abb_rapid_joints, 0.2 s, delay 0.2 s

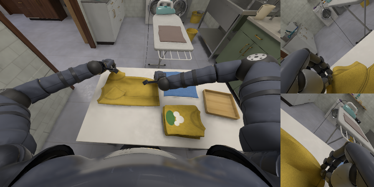R joints 88 31 -123 106 16 -65 112, 583 -118 50, 28 -1 -96, 96 -2 28, 0, tips 17 44 122, 23 58 126, 4 55 124, -12 51 122, -28 53 109. L joints 63 49 -78 102 26 -51 59, 635 197 105, 28 -1 -96, -94 18 -28, 0, tips 17 -48 120, 21 -62 125, 4 -56 124, -13 -55 122, -28 -57 110. Torso joints 695. Base. Head 0 57. Camera 120 0 593, 54 0 -84, 0 -100 0
T_ROB_R: MoveAbsJ [87.7,31.3,-122.5,106.5,16.2,-65.2,111.6], vmax, fine, tool0;
T_ROB_R: g_MoveTo 0.0;
T_ROB_R: Set_thumb [17.4,44.1,121.8];
T_ROB_R: Set_index [22.5,57.8,125.6];
T_ROB_R: Set_middle [4.0,54.5,124.2];
T_ROB_R: Set_ring [-12.3,51.2,121.7];
T_ROB_R: Set_little [-28.0,53.3,109.1];
T_ROB_L: MoveAbsJ [63.2,49.3,-77.8,102.0,26.4,-50.9,58.8], vmax, fine, tool0;
T_ROB_L: g_MoveTo 0.0;
T_ROB_L: Set_thumb [17.2,-48.4,120.4];
T_ROB_L: Set_index [20.8,-61.6,125.3];
T_ROB_L: Set_middle [3.9,-55.9,124.1];
T_ROB_L: Set_ring [-12.6,-54.7,121.5];
T_ROB_L: Set_little [-28.0,-56.5,109.5];
Set_torso [695.0];
Set_base [0.0,0.0,0.0];
Set_head [0.0,57.2];

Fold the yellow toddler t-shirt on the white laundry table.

T_ROB_R: MoveAbsJ [87.5,31.7,-123.9,109.1,11.8,-68.2,114.0], vmax, fine, tool0;
T_ROB_R: Set_thumb [18.6,65.6,110.9];
T_ROB_R: Set_index [20.2,40.7,118.4];
T_ROB_R: Set_middle [4.4,49.0,121.4];
T_ROB_R: Set_little [-28.0,53.2,109.1];
T_ROB_L: MoveAbsJ [60.1,53.7,-76.4,110.8,20.2,-53.2,63.2], vmax, fine, tool0;
T_ROB_L: Set_thumb [18.3,-65.3,111.5];
T_ROB_L: Set_index [20.6,-47.3,119.8];
T_ROB_L: Set_middle [4.8,-50.4,121.3];
T_ROB_L: Set_ring [-12.6,-54.6,121.5];
T_ROB_L: Set_little [-27.9,-56.5,109.5];
Set_base [0.1,0.0,0.0];
Set_head [-0.1,57.2];
